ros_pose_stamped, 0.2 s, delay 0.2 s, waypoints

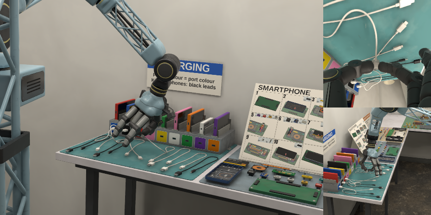R 641 -302 69, 18 32 -93, -81 58 4, 8, tips 0 -19 160, 30 98 175, 0 12 161, -30 97 175. Camera -938 -542 495, 97 10 -20, 12 -99 5
pose: {position: {x: 0.6410, y: -0.3024, z: 0.0686}, orientation: {x: -0.445, y: 0.875, z: 0.105, w: 0.157}}
gripper: {position: 0.0075}
thumb: {thumb_x: 0.0000, thumb_y: -0.0188, thumb_z: 0.1595}
index: {index_x: 0.0303, index_y: 0.0980, index_z: 0.1746}
middle: {middle_x: 0.0000, middle_y: 0.0120, middle_z: 0.1607}
ring: {ring_x: -0.0303, ring_y: 0.0972, ring_z: 0.1748}

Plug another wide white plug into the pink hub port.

pose: {position: {x: 0.6807, y: -0.2978, z: 0.0586}, orientation: {x: -0.182, y: 0.970, z: 0.043, w: 0.154}}
gripper: {position: 0.0000}
thumb: {thumb_x: 0.0000, thumb_y: 0.0032, thumb_z: 0.1435}
index: {index_x: 0.0303, index_y: 0.0958, index_z: 0.1756}
middle: {middle_x: 0.0000, middle_y: -0.0199, middle_z: 0.1367}
ring: {ring_x: -0.0303, ring_y: 0.0953, ring_z: 0.1759}
